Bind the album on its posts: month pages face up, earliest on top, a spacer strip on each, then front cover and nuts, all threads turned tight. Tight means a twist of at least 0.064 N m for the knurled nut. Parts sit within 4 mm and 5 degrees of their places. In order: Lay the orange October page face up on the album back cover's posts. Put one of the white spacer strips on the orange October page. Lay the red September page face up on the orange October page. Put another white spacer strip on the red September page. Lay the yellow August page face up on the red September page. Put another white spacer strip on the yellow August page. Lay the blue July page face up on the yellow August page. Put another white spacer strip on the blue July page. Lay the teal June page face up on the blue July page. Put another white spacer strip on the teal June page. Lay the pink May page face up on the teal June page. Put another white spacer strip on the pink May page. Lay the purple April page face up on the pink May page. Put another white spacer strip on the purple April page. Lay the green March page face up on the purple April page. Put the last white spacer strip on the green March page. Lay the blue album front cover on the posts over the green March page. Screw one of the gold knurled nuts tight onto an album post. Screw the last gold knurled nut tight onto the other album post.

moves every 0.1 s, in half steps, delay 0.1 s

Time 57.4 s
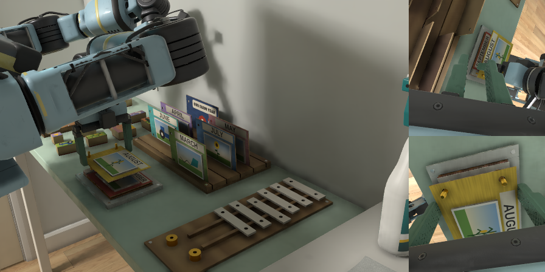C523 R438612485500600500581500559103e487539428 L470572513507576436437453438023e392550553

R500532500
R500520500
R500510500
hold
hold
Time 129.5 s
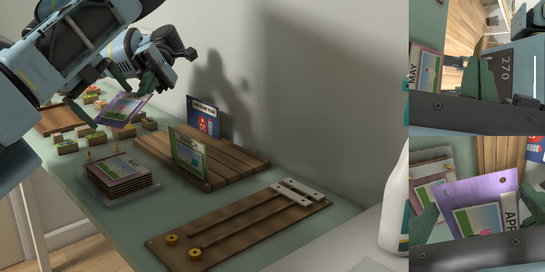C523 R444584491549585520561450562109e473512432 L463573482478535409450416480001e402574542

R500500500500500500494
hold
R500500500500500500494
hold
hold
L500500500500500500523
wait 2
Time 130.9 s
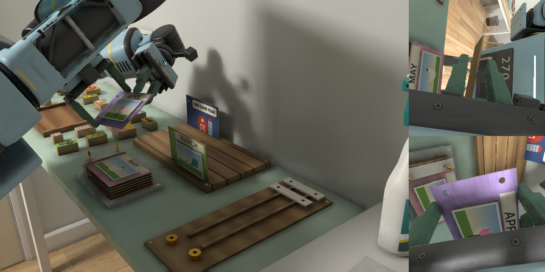C523 R444584491549585521561450562103e473512432 L464573483478535409450415480024e402573542

R498508497497502507500 L517486567512496493500
R494518494495504515500 L516492570523494488500e493446520
R489530490491504524500 L513500560530492484500e484438528
R487536487488506531500 L510506552531490481500e479452527
R487538487488508535500 L510508548531490481500
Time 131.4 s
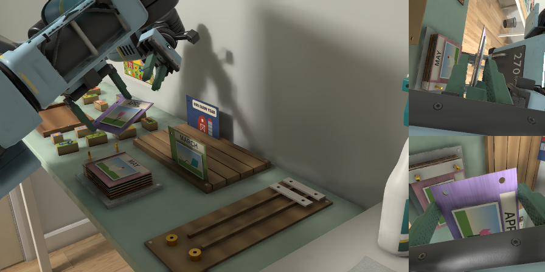C523 R443588490539590516567460562103e476516432 L467570498485549414445424466024e401562546

R487540487488508535500 L509508546531490481500
R486542485488506535500 L510508548532490483500
R487544487489506532500 L509504541528492485500
R488550488489506528500 L507504531522494487500
R493546492492504519500 L505502520514498492500
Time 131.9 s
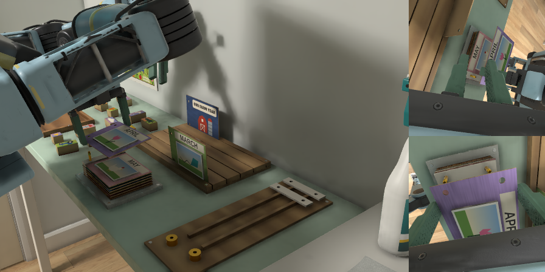C523 R439599486509600504580491560103e485529428 L470572511503573431439447441024e395555551

R498532497
R499516498501500502500
hold
hold
hold
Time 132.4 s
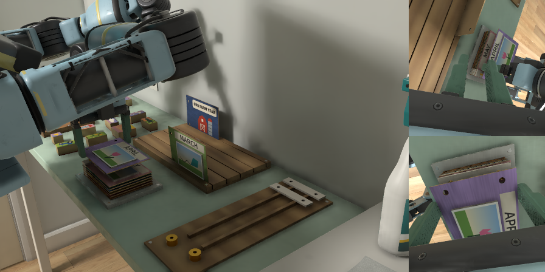C523 R438606485500600501581500559103e488536427 L470572514506577436437453438024e394554552

R501504502498500501500
R501508502
R500514500
R498520501
R498518501
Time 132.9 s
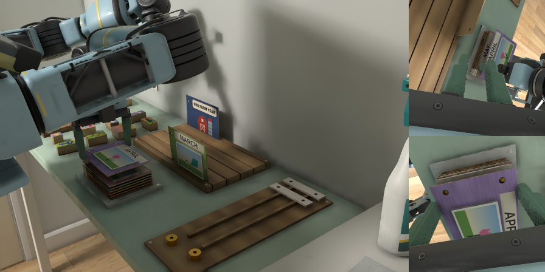C523 R438609485499600500581501559103e488537428 L470572514506577436437453438024e394554552

R500510500
R500506500
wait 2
R501500502
R501494502
R501494502499502498500
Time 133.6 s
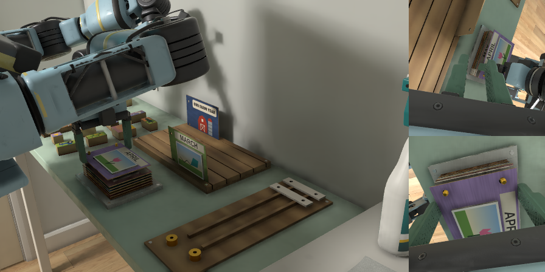C523 R438610486499600500581500559103e488538428 L470572513506577436437453438024e394554552

hold
R500502500
R500506500
R500508500
R500506500
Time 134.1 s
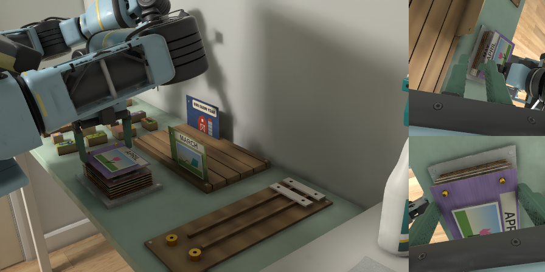C523 R438610486500600500582500558103e487538429 L470572513506577436437453438024e394554552

R500504500
hold
hold
hold
R500504500
R500508500
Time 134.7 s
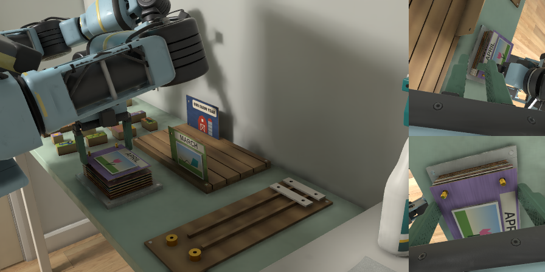C523 R438611486500600500582500558103e487539429 L470572513506577436437453438024e394554552

R500512500
R500512500
hold
hold
hold
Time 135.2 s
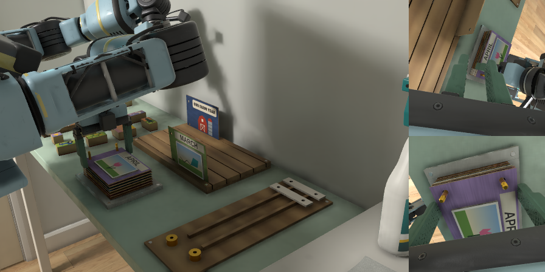C523 R438613486500600500582500558103e487540429 L470572513506577436437453438024e394554552

R500500500500500500510
hold
hold
hold
R500498500
R500486500
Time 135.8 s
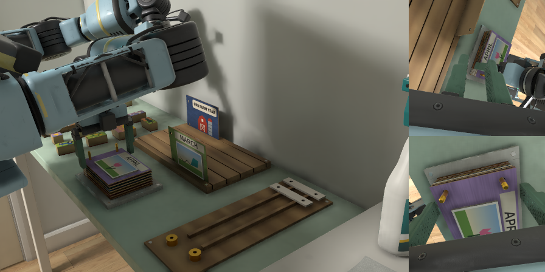C523 R438613486500600500582500558110e487540429 L470572513506577436437453438024e394554552

R504474495500498500500e501478495
R520466479500488500500
R538466458500478500500
R556476441500470500500
R565490430498464501500 L502502496
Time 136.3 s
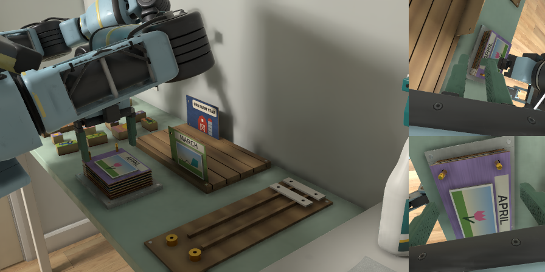C523 R442607481500600500576500565110e491535423 L470572514506576436437453438024e394554552

R568496427498464501500 L509508483504500495500
R568496427500464500500e536496404 L517514466508504490500
R568494427500462500500 L525522445512508486500
R566494428500462500500 L534528433515508482500
R568496427499462498500 L539532425516508481500
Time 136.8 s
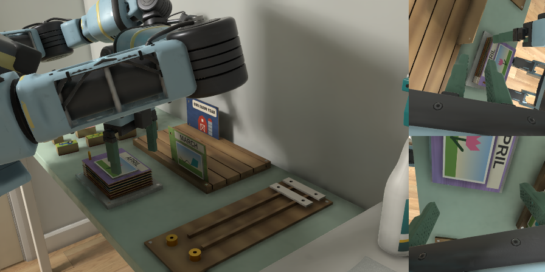C523 R461604461500600500549500587110e501535397 L474575506510580440433461437024e396554550

R569496428499462498500 L539530425517508478500e533498478
R570496434499464498500e501504408 L539528425517510478500
R573498442500464500500e495502414 L537528426516510481500
R578500455500462500500 L539526425515508479500
R584506466497462499500 L537528429515508479500
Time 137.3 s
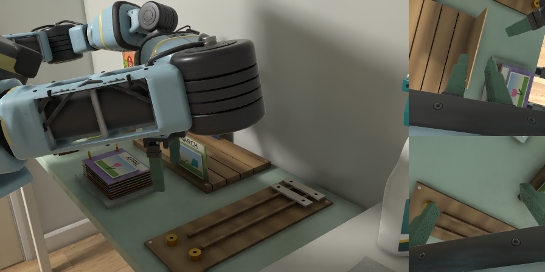C523 R480603443500600501516499599110e503537370 L485584486521585452422485439024e405555543

R590508479499462498500 L529522440513508483500
R592514494500462500500 L522516459510504489500
R598518509499462498500 L511508479506502494500
R601520521499464498500e506508529
R603520531499464498500e508508544
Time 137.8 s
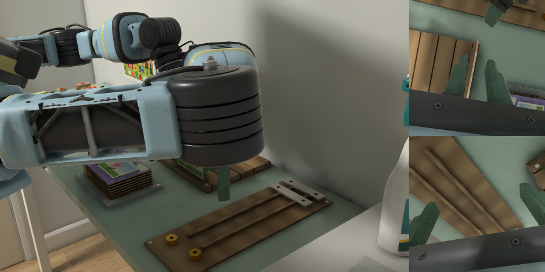C523 R505606438500600500480500598110e503541362 L492589472530587460418502443024e413556536

R602522537499464498500e508512551
R602524537501466497500e507518559
R596522536502468499500e504514561
R576518529500474500500e502516557
R553512522499482498500 L500500500
